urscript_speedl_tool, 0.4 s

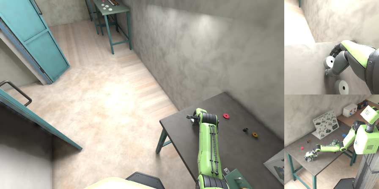R 345 735 371, 0 100 0, 42 0 91, 58, tips 15 11 125, 24 83 125, 6 83 125, -10 40 66. Base. Camera 752, 0 78 62, 100 0 0

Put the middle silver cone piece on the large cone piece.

speedl(in_tool([0.000, 0.000, 0.000, 0.00, 0.00, 0.00]), a=5)
rq_move(132)
set_thumb([0.000, 0.013, 0.000])
set_index([0.000, -0.014, 0.000])
set_middle([0.000, -0.015, 0.000])
set_ring([0.000, 0.000, 0.000])
set_base([0.000, 0.000, 0.000])
